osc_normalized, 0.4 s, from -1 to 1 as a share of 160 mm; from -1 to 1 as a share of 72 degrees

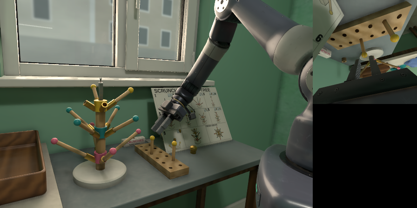R 539 -182 122, 34 59 -73, -87 50 0, 26. Camera 178 498 357, 47 -87 -17, -87 -48 5

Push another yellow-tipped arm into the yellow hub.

[0.019, 0.039, -0.158, 0.000, 0.000, 0.000, 0.52]
